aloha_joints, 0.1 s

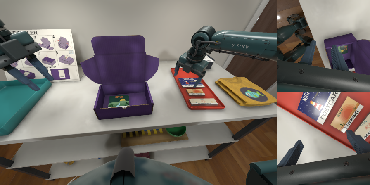R joints 112 51 -109 95 -88 82 -85, 525 -295 887, 19 -9 -98, -79 -60 -10, 104. L joints 117 63 -88 108 -63 100 -65, 393 256 1007, 2 -20 -98, 90 -43 10, 37. Torso joints 255. Base. Head -6 42. Camera 112 -9 1190, 74 -8 -67, -10 -99 0
[2.037, 1.101, -1.543, 1.887, -1.095, 1.752, -1.143, 0.34, 1.949, 0.893, -1.906, 1.652, -1.531, 1.434, -1.481, 0.94, 0.255, 0.000, 0.000, 0.000, -0.104, 0.734]

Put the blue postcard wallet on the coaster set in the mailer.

[2.037, 1.101, -1.543, 1.887, -1.095, 1.752, -1.143, 0.34, 1.905, 0.862, -1.900, 1.456, -1.473, 1.460, -1.386, 0.94, 0.255, 0.000, 0.000, 0.000, -0.104, 0.734]
